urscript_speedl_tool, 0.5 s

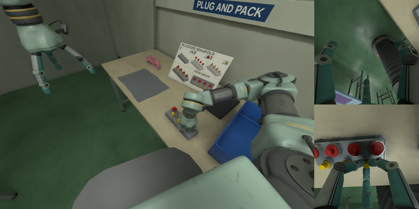R 159 544 323, 9 99 13, 0 13 -99, 9, tips 0 -14 145, 13 4 142, -9 4 142. L -316 217 336, 0 100 0, 94 0 34, 142, tips 0 82 147, 71 -41 147, -71 -41 147. Base. Head -20 48. Camera 603, 0 74 67, 100 0 0

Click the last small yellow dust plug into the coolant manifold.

speedl(in_tool([0.004, -0.007, -0.030, 0.00, 0.00, 0.00]), a=5) # right
rq_move(255) # right
set_thumb([0.000, 0.000, 0.000]) # right
set_index([0.000, 0.000, 0.000]) # right
set_middle([0.000, 0.000, 0.000]) # right
speedl(in_tool([0.004, 0.003, 0.001, 0.00, 0.00, 0.00]), a=5) # left
rq_move(0) # left
set_thumb([0.000, 0.000, 0.000]) # left
set_index([0.000, 0.000, 0.000]) # left
set_middle([0.000, 0.000, 0.000]) # left
set_base([0.000, 0.000, 0.000])
set_head([0.00, 0.00])
